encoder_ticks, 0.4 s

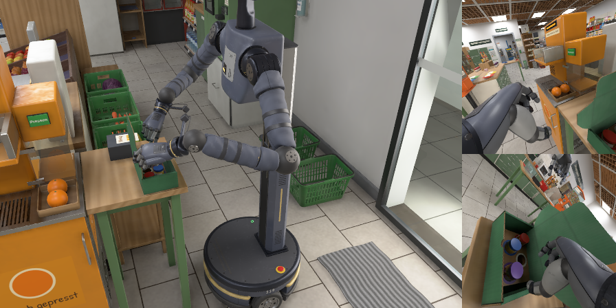R joints 22 41 -54 119 27 -47 1, 451 -68 123, 31 4 -95, 50 84 20, 38, tips 15 10 124, 15 83 125, 6 43 74, -10 40 65, -21 40 59. L joints -1 46 6 116 66 -49 15, 520 281 263, 26 -51 -82, -94 5 -33, 37, tips 15 -11 125, 15 -83 125, 6 -44 75, -10 -40 67, -22 -39 60. Torso joints 870. Base. Camera 620 1450 1017, -28 -80 -54, -94 33 -1
2301,2517,1434,3401,2355,1511,2063,38,15,10,124,15,83,125,6,43,74,-10,40,65,-21,40,59,2037,2577,2111,3369,2802,1486,2222,37,15,-11,125,15,-83,125,6,-44,75,-10,-40,67,-22,-39,60,870,0,0,2048

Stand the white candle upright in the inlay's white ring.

2210,2557,1510,3457,2235,1411,2241,38,15,10,124,15,83,125,6,44,73,-10,40,66,-21,39,59,2038,2577,2111,3368,2802,1485,2222,37,15,-10,125,15,-83,125,6,-44,75,-10,-41,66,-21,-40,59,870,0,0,2048
